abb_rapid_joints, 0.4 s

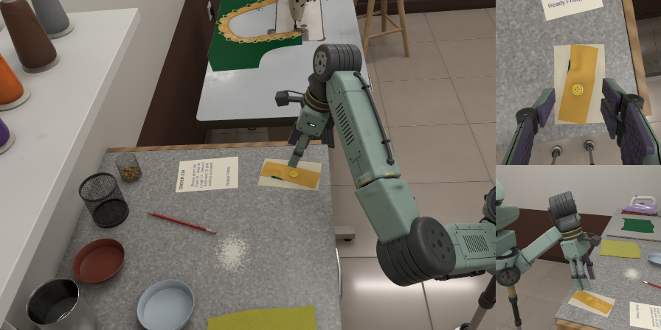R joints -40 121 56 97 -110 -105 121, 663 -147 952, 33 -6 -94, -18 -98 0, 56. Torso joints 394. Camera 642 622 1679, 12 -70 -70, -99 -6 -11
MoveAbsJ [-40.0,121.3,56.2,96.9,-110.2,-104.9,121.2], vmax, fine, tool0;
g_MoveTo 56.0;
Set_torso [393.6];

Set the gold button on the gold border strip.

MoveAbsJ [-44.7,121.1,48.8,106.5,-101.9,-101.2,116.1], vmax, fine, tool0;
g_MoveTo 60.0;
